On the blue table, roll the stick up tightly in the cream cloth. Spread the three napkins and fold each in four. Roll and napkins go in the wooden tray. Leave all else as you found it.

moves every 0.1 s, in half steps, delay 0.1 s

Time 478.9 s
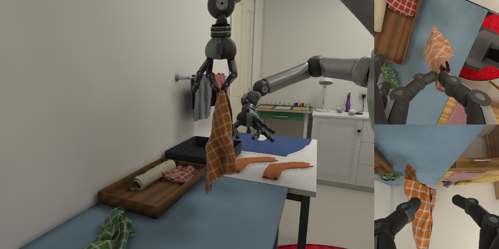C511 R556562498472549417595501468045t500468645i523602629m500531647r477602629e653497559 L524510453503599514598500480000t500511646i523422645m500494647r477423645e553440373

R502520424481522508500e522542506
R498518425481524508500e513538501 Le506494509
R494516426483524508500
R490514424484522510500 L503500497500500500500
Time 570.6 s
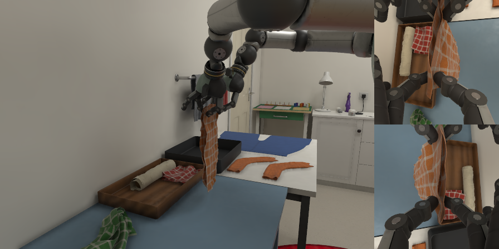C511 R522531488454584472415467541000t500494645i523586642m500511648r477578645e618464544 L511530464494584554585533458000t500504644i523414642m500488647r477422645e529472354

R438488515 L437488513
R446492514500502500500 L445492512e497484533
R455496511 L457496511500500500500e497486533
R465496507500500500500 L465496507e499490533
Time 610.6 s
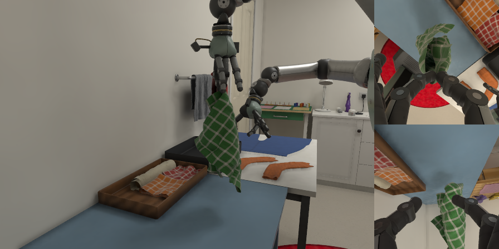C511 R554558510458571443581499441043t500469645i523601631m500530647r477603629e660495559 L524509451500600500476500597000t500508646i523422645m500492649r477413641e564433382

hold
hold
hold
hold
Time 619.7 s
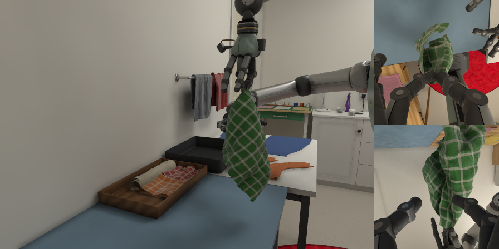C511 R539548476481517403598500480043t500469645i523601631m500530647r477603629e634514552 L541509442500600500566500575000t500508646i523422645m500492649r477413641e566430368

hold
hold
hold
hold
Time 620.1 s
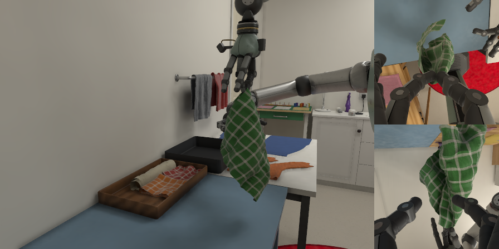C511 R539548476481517403598500480043t500469645i523601631m500530647r477603629e634514552 L541509442500600500566500575000t500508646i523422645m500492649r477413641e566430368

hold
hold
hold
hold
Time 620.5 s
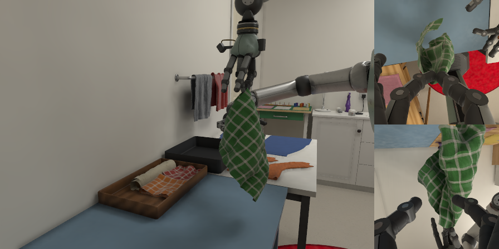C511 R539548476481517403598500480043t500469645i523601631m500530647r477603629e634514552 L541509442500600500566500575000t500508646i523422645m500492649r477413641e566430368

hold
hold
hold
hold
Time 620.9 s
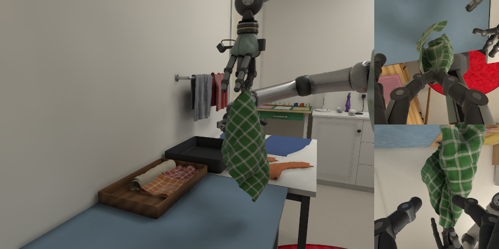C511 R539548476481517403598500480043t500469645i523601631m500530647r477603629e634514552 L541509442500600500566500575000t500508646i523422645m500492649r477413641e566430368

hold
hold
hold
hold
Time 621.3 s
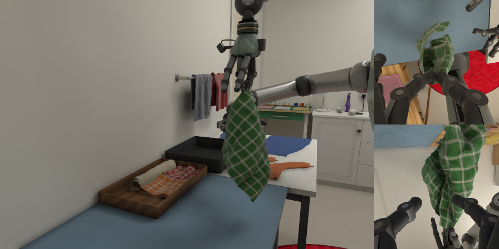C511 R539548476481517403598500480043t500469645i523601631m500530647r477603629e634514552 L541509442500600500566500575000t500508646i523422645m500492649r477413641e566430368

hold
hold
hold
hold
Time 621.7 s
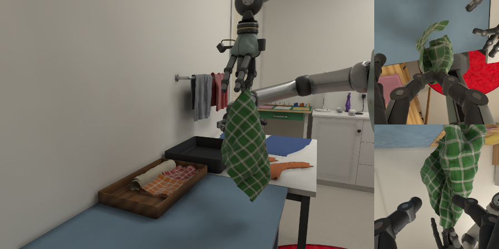C511 R539548476481517403598500480043t500469645i523601631m500530647r477603629e634514552 L541509442500600500566500575000t500508646i523422645m500492649r477413641e566430368

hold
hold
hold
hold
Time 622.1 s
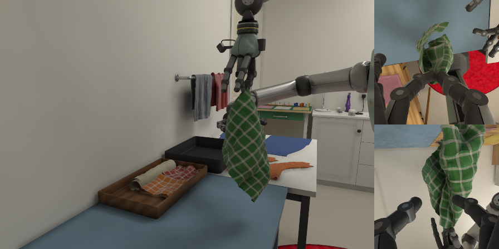C511 R539548476481517403598500480043t500469645i523601631m500530647r477603629e634514552 L541509442500600500566500575000t500508646i523422645m500492649r477413641e566430368

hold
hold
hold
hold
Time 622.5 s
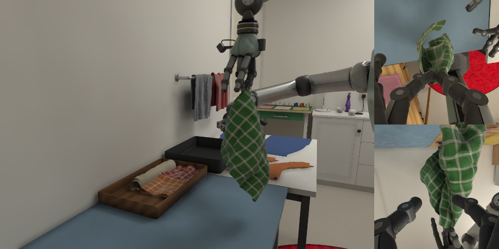C511 R539548476481517403598500480043t500469645i523601631m500530647r477603629e634514552 L541509442500600500566500575000t500508646i523422645m500492649r477413641e566430368

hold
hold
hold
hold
R491500496506496499500t500503500m500497500
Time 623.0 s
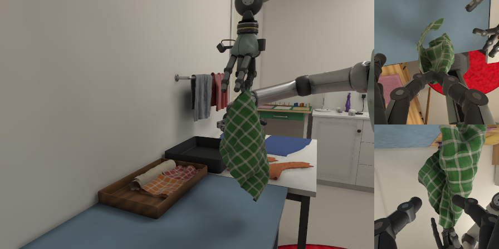C511 R539548476481517403598500480043t500469645i523601631m500530647r477603629e634514552 L541509442500600500566500575000t500508646i523422645m500492649r477413641e566430368

R480500492510494498500t500502499i500501499m500497499r500499501
R468500484516492499500t500506499i500500499m500491498r500497503
R463504479522492497500t500503500i500502498m500497500r500499500
R464502475526490497500t500502500i500502498m500497500
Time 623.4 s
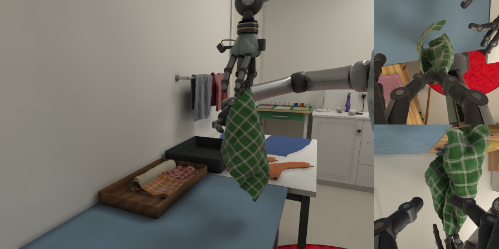C511 R533549474487528405599501486033t500473645i523599632m500524646r477602630e623507548 L541509442500600500566500575000t500508646i523422645m500492649r477413641e566430368

R469504472524490497500t500507498i500501499m500492498r500498502
R475506467520492498500t500501500i500504496m500501500r500502498
R482510463516494499500t500500501i500504496m500502501r500503498
R492514461t500497501i500503498r500504496
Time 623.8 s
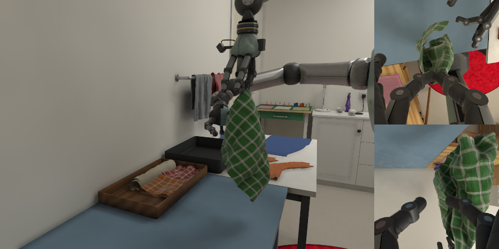C511 R527551467494542410600500493030t500475644i523599633m500523646r477600632e612499540 L541509442500600500566500575000t500508646i523422645m500492649r477413641e566430368

R498518462e485498485
R503518467t500499500i500504496r500502498e490502490
R502514473i500503498e491506494
R504512481e493508495
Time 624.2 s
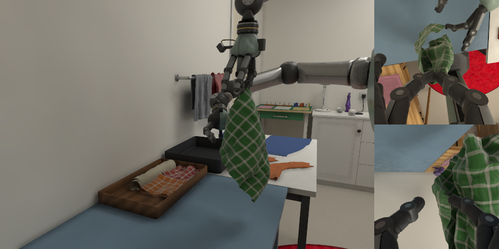C511 R526554460494543410600500493034t500473645i523602630m500525647r477603629e610500538 L541509442500600500566500575000t500508646i523422645m500492649r477413641e566430368

R503508487502500500500e494506493
Re493502497
R503502497
hold
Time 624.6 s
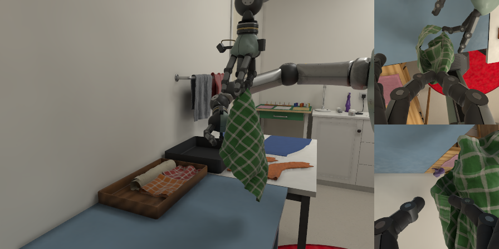C511 R526555459494544410600500493034t500473645i523602630m500525647r477603629e609501538 L541509442500600500566500575000t500508646i523422645m500492649r477413641e566430368

hold
hold
hold
hold
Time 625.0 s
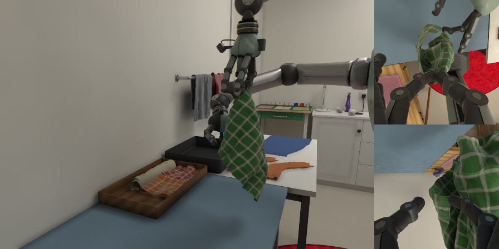C511 R526555459494544410600500493034t500473645i523601630m500525647r477603629e609501538 L541509442500600500566500575000t500508646i523422645m500492649r477413641e566430368

hold
hold
hold
hold
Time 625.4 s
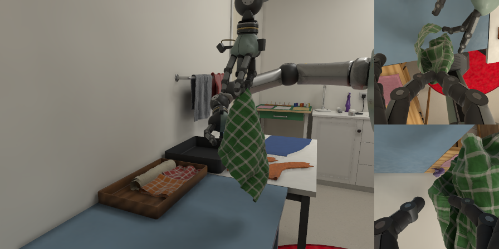C511 R526555459494544410600500493034t500473645i523601630m500525647r477603629e609501538 L541509442500600500566500575000t500508646i523422645m500492649r477413641e566430368

hold
hold
hold
hold
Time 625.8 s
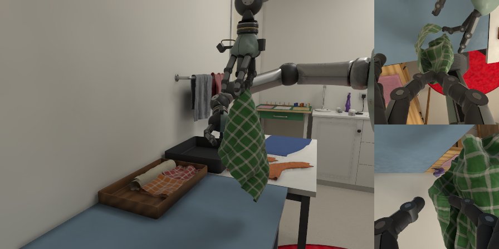C511 R526555459494544410600500493034t500473645i523601630m500525647r477603629e609501538 L541509442500600500566500575000t500508646i523422645m500492649r477413641e566430368

hold
hold
hold
hold
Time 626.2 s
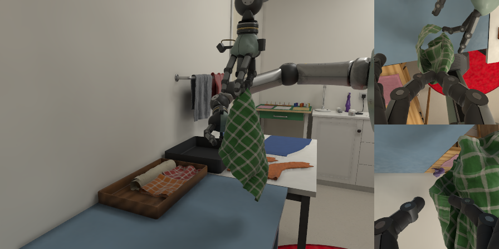C511 R526555459494544410600500493034t500473645i523601630m500525647r477603629e609501538 L541509442500600500566500575000t500508646i523422645m500492649r477413641e566430368

hold
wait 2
R505498503
R506496509
R509494512
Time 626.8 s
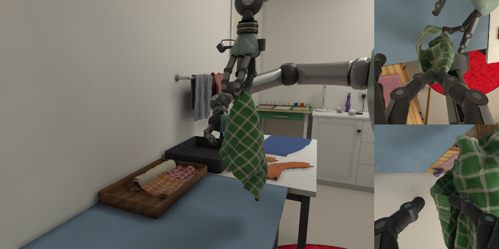C511 R527554459494544410600500493034t500473645i523601630m500525647r477603629e610501539 L541509442500600500566500575000t500508646i523422645m500492649r477413641e566430368

R509494514
R509494514
R509494512
R508494509
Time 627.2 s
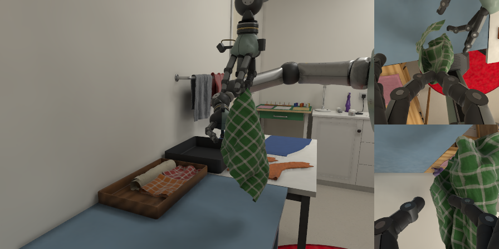C511 R528553463494544410600500493034t500473645i523601630m500525647r477603629e612500540 L541509442500600500566500575000t500508646i523422645m500492649r477413641e566430368

R506496507
hold
hold
hold
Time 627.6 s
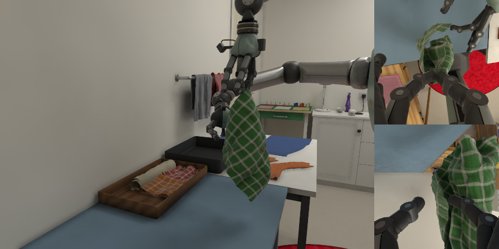C511 R529552464494544410600500493034t500473645i523601630m500525647r477603629e613499541 L541509442500600500566500575000t500508646i523422645m500492649r477413641e566430368

hold
hold
hold
hold
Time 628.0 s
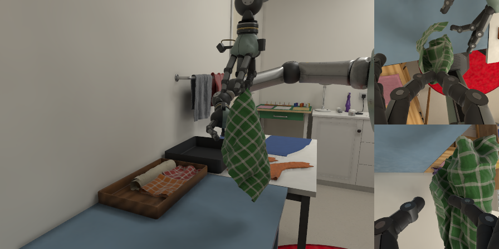C511 R529552464494544410600500493034t500473645i523601630m500525647r477603629e613499541 L541509442500600500566500575000t500508646i523422645m500492649r477413641e566430368

hold
hold
hold
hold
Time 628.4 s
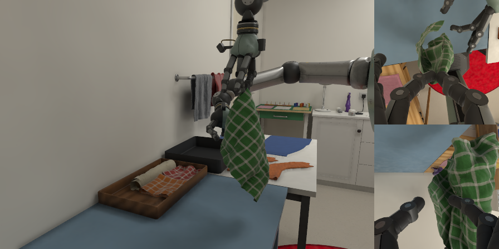C511 R529552464494544410600500493034t500473645i523601630m500525647r477603629e613499541 L541509442500600500566500575000t500508646i523422645m500492649r477413641e566430368

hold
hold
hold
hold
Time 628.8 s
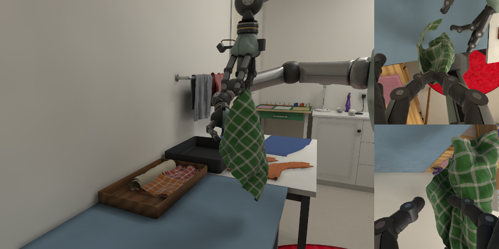C511 R529552464494544410600500493034t500473645i523601630m500525647r477603629e613499541 L541509442500600500566500575000t500508646i523422645m500492649r477413641e566430368

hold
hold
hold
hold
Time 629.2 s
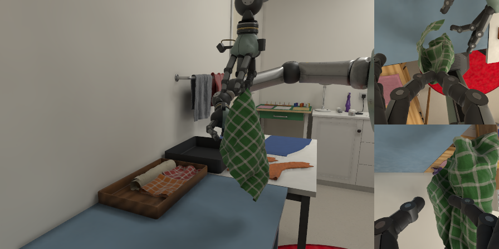C511 R529552464494544410600500493034t500473645i523601630m500525647r477603629e613499541 L541509442500600500566500575000t500508646i523422645m500492649r477413641e566430368

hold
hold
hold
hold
